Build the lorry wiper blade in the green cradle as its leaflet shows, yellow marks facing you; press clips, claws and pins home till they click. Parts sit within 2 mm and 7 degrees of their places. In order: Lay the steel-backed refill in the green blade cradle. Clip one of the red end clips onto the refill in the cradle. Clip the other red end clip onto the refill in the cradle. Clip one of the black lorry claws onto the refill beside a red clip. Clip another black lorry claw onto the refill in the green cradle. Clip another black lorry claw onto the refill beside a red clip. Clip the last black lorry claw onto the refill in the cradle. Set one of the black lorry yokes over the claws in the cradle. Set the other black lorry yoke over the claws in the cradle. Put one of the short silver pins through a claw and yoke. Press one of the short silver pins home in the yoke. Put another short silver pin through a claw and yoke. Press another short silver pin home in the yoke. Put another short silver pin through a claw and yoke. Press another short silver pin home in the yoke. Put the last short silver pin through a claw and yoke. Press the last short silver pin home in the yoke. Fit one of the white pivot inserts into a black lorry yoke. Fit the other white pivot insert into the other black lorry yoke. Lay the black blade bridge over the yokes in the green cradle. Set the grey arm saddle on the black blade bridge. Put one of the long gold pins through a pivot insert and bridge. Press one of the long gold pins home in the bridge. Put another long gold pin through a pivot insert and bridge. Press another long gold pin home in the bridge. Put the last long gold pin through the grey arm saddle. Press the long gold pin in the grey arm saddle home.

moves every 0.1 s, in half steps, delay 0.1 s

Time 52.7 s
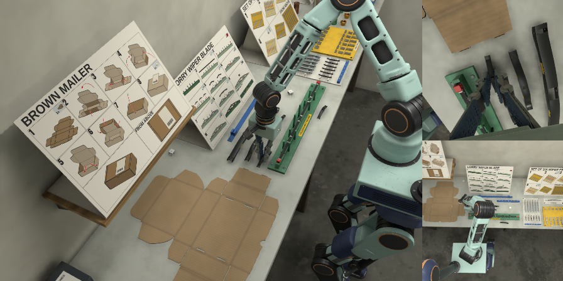C546 R529760475500600499416501554010e581622495

R504476500
R521454503500496500500
R541436507500494500500e569458491
R562430510500492500500
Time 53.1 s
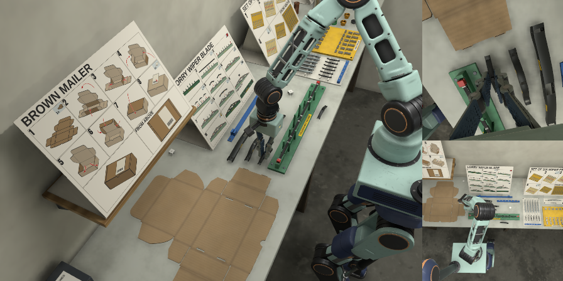C546 R531755476500600500415500553010e586618494

R573442509499490498500
R563480507498490496500
R545518505498492496500
R521524503
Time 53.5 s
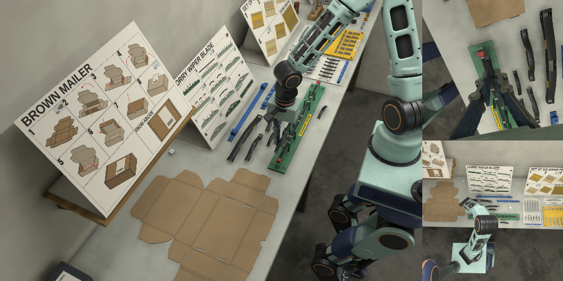C546 R545743477500600500412500547010e603609489

R507508501
hold
hold
R500510500
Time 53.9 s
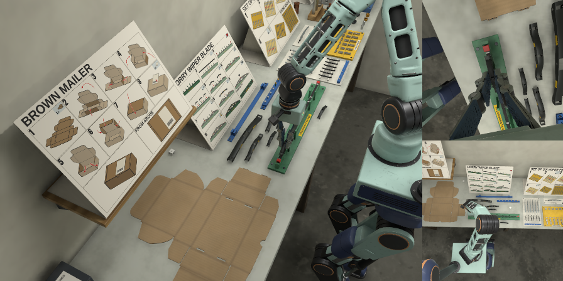C546 R547746478501600499411501546010e603609490

R499518498
R499520498
R500516500
R501514502
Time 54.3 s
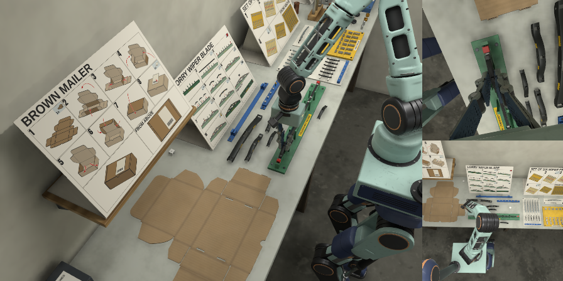C546 R547749478501600499411501546010e600611492

R500512500
R499514498
R500514500
R500520500
